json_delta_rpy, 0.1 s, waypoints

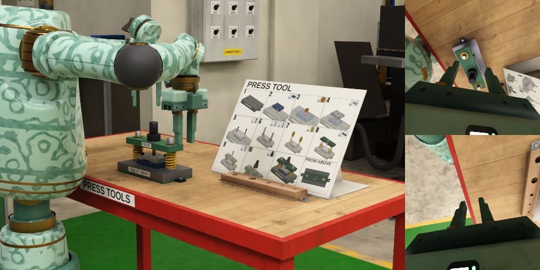R 380 -249 158, -2 0 -100, 87 50 -2, 29. L 338 117 204, 0 0 -100, 100 -8 0, 60. Base. Camera 87 -1723 439, 22 96 -18, 97 -22 0

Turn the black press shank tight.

{"right": {"position": {"x": 0.2, "y": 0.5, "z": 0.0}, "rotation": {"roll": -0.2, "pitch": -0.3, "yaw": 0.0}}, "left": {"position": {"x": -9.6, "y": 57.0, "z": 8.9}, "rotation": {"roll": 0.3, "pitch": 0.0, "yaw": 23.9}}, "base": {"forward": 0.1, "left": -0.1, "turn_left": 0.0}}
